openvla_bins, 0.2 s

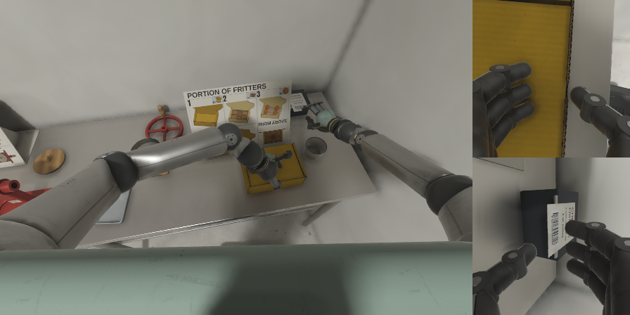R 326 -197 916, -35 -47 81, -14 -83 -54, 29, tips 0 -24 145, 23 23 146, 0 23 146, -23 23 146. L 150 65 765, 48 32 81, 19 87 -46, 39, tips 0 29 144, 23 -28 146, 0 -28 146, -23 -25 145. Base. Camera 1615, 0 -51 -86

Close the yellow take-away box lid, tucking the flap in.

128 126 130 131 130 142 59 128 128 128 128 128 128 128 128 128 128 128 128 128 128 128 128 128 128 80 128 128 128 128 128 128 128 128 128 128 126 129 128 128 128
